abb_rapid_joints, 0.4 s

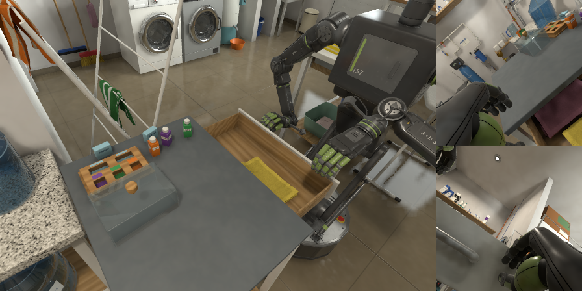R joints -11 44 -77 81 -112 -105 144, 233 -259 773, 97 0 -24, 24 0 97, 12, tips 15 33 125, 21 60 126, 4 60 125, -12 61 122, -28 63 109. L joints 56 42 -74 139 15 -90 75, 417 89 974, 28 -5 -96, -95 15 -28, 59, tips 15 -10 124, 21 -84 125, 4 -84 126, -13 -83 122, -28 -86 109. Torso joints 448. Base. Camera 982 241 1495, -48 -53 -70, -78 62 6
T_ROB_R: MoveAbsJ [-10.6,44.3,-77.0,80.7,-112.2,-104.6,143.7], vmax, fine, tool0;
T_ROB_R: g_MoveTo 11.7;
T_ROB_R: Set_thumb [14.8,33.3,124.6];
T_ROB_R: Set_index [20.6,59.9,125.6];
T_ROB_R: Set_middle [3.9,60.3,125.1];
T_ROB_R: Set_ring [-12.3,61.2,121.6];
T_ROB_R: Set_little [-27.9,62.8,109.2];
T_ROB_L: MoveAbsJ [56.5,42.1,-74.3,138.5,15.1,-90.5,74.8], vmax, fine, tool0;
T_ROB_L: g_MoveTo 58.6;
T_ROB_L: Set_thumb [15.0,-10.0,124.2];
T_ROB_L: Set_index [20.8,-83.7,125.4];
T_ROB_L: Set_middle [3.9,-83.5,125.6];
T_ROB_L: Set_ring [-12.6,-83.4,121.9];
T_ROB_L: Set_little [-27.7,-86.3,109.0];
Set_torso [448.2];
Set_base [0.0,0.0,0.0];

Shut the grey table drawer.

T_ROB_R: MoveAbsJ [-10.3,43.4,-76.8,79.1,-111.6,-104.2,144.4], vmax, fine, tool0;
T_ROB_R: Set_thumb [14.8,33.7,124.2];
T_ROB_R: Set_index [20.6,60.0,125.6];
T_ROB_R: Set_middle [3.9,60.1,125.1];
T_ROB_R: Set_ring [-12.3,61.1,121.7];
T_ROB_R: Set_little [-27.9,63.2,109.1];
T_ROB_L: MoveAbsJ [56.7,41.9,-74.4,138.4,15.2,-90.6,74.4], vmax, fine, tool0;
T_ROB_L: g_MoveTo 58.7;
T_ROB_L: Set_thumb [15.1,-10.1,124.2];
T_ROB_L: Set_index [20.4,-84.5,125.6];
T_ROB_L: Set_middle [3.8,-83.7,125.7];
T_ROB_L: Set_ring [-12.6,-83.5,121.8];
T_ROB_L: Set_little [-27.6,-86.4,108.9];
Set_base [0.2,0.0,0.0];
